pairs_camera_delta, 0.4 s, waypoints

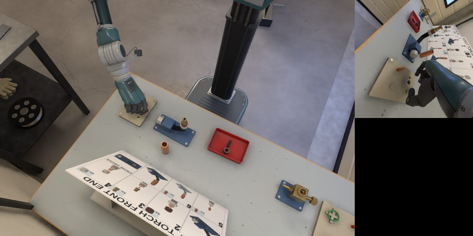R -164 -32 923, -21 62 75, 75 60 -29, 23, tips 17 20 106, 16 73 108, 7 43 74, -10 40 66, -21 39 60. Camera 863, -1 -42 -91

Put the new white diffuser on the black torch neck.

position x=-1 y=+10 z=+22 grip=-9 thumb thumb_x=+1 thumb_y=+6 thumb_z=+0 index index_x=+1 index_y=-10 index_z=+0 middle middle_x=+0 middle_y=+0 middle_z=+0 ring ring_x=+0 ring_y=+0 ring_z=+0 little little_x=+0 little_y=+0 little_z=+0
